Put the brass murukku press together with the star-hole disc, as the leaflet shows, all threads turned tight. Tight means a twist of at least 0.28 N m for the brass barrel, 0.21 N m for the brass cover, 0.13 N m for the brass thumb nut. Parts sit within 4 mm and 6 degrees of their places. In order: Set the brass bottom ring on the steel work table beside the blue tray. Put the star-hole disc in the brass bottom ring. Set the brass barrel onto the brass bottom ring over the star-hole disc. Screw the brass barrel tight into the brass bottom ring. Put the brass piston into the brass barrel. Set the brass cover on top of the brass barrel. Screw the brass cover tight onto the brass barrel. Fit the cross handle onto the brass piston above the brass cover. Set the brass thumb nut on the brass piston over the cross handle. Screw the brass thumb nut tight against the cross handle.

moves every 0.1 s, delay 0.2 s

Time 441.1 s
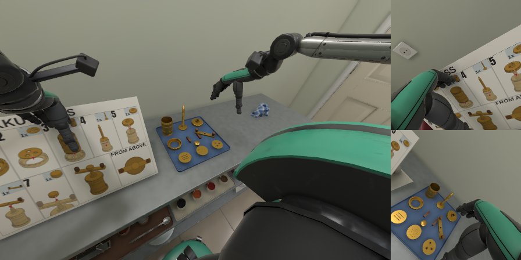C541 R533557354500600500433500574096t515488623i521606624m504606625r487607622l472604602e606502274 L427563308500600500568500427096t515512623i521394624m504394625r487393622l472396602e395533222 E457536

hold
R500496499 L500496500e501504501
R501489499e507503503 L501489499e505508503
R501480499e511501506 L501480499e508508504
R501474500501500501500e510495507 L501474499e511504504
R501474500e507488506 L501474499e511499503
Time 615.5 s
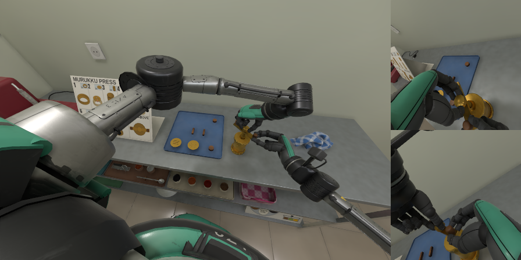C549 R557604326425531558561500579011t515533625i524558625m506559625r490543555l478542551e609576202 L548599336500600500560500420019t515470624i523435625m506438625r490460564l479461557e479538317 E523546

L500501500500516500500r500500497l500500498
L500501501500531500500
L500502502500544499500t502478492r500500497l500500498e465488513
L500501502500552499500
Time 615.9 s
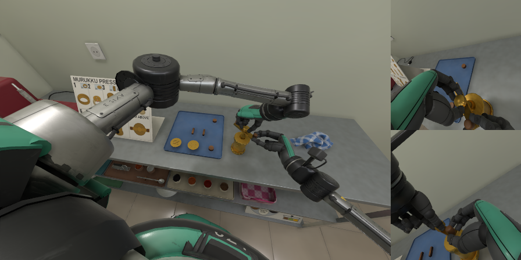C549 R557604326425531558561500579011t515533625i524558625m506559625r490543555l478542551e609576202 L548599336500600500547500412018t515470624i524436625m505438625r491460560l479460554e477538318 E523546

L499501501501556499500e452488511
L500502501501557500500r499499499l500499499
L500501501500558500500e454494504
L500501501500556499500
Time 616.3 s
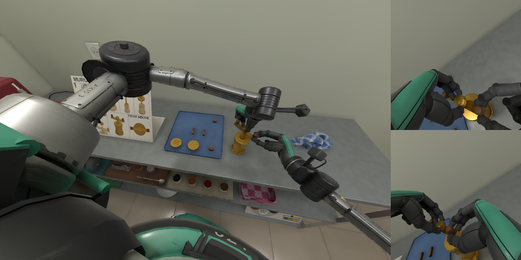C549 R557604326425531559561500579011t516533625i524558625m506559625r490543555l478542551e609576203 L548600336500600500475500403018t514470624i524436625m505438625r491460558l479460552e461533323 E523546

L500501501500550499500t504478493i497512496r500499499l500499499e471494500
L500501500500545499500e483490499
L501501500500542500500
L501501501500539499500r500498499
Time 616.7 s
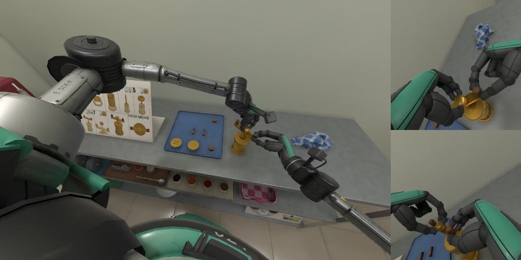C549 R557604326425531558561500579011t516533625i524558625m506559625r490543555l478542551e609576202 L548600336499600500415499447018t514470624i524436625m505438625r490459557l478459551e445530324 E523546

L500501501499538499500
L500501501500539500500e504529500
L500501500500543500500e513537499
L500502499499546499500
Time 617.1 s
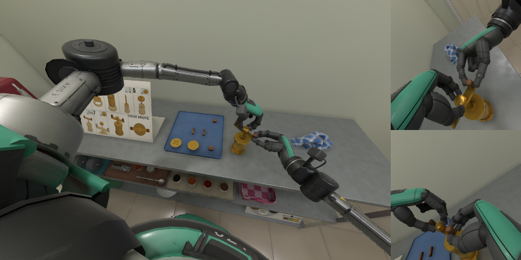C549 R557604326425531558561500579011t516533625i524558625m506559625r490543555l478542551e609576202 L548600337499600500400499501018t515470624i523435625m505438625r490457556l478458551e443532324 E523546

L500502499499550499500t501479493i498514496m501508497
L500502499500553500500
L500502498500550500500
L500502498500542501500e550497490
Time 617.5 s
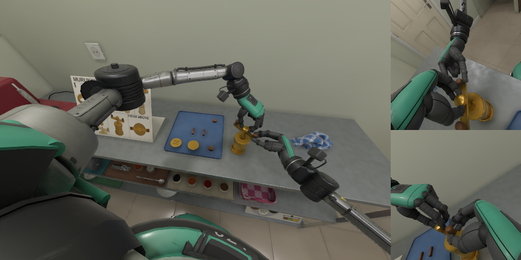C549 R557604326425531558561500579011t516533625i524558625m506559625r490543555l478542551e609576202 L548600337501600501423500564018t515469624i523435625m506438625r490457556l478458551e452544323 E523546

L499502498499525501500
L499501499500510501500
hold
hold
